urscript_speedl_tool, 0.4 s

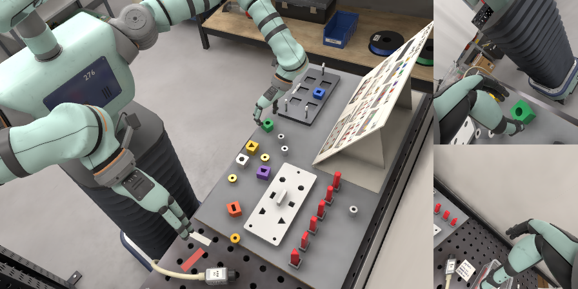R -175 499 255, 0 100 0, 76 0 -65, 81, tips 13 -10 103, 18 89 104, 3 89 105. L 23 797 726, 0 100 0, 83 0 56, 48, tips 13 -9 104, 17 -69 105, 3 -70 105. Base. Camera 866, -14 78 62, 98 18 0

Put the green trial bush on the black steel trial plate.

speedl(in_tool([0.000, 0.000, 0.000, 0.00, 0.00, 0.00]), a=5) # right
rq_move(0) # right
set_thumb([0.000, 0.000, 0.000]) # right
set_index([0.000, 0.000, 0.000]) # right
set_middle([0.000, 0.000, 0.000]) # right
speedl(in_tool([-0.002, 0.001, 0.069, 0.00, 0.00, 0.00]), a=5) # left
rq_move(118) # left
set_thumb([0.000, -0.008, 0.000]) # left
set_index([0.000, 0.005, 0.000]) # left
set_middle([0.001, 0.003, 0.000]) # left
set_base([0.000, 0.000, 0.000])
